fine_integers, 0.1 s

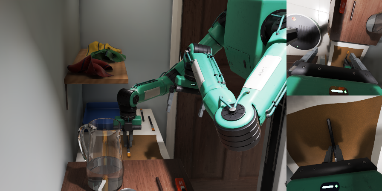R 567 -62 16, -1 -1 -100, -100 0 1, 12. L 374 132 234, 18 0 -98, 98 0 18, 110. Base. Camera 639 1175 618, -10 -95 -30, -99 10 2
56674,-6198,1622,22144,-22137,14,1185,37440,13218,23371,21249,21335,1902,11000,0,0,0

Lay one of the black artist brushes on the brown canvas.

56661,-6202,1631,22093,-22180,14,892,37448,13203,23369,21244,21331,1920,11000,16,12,3
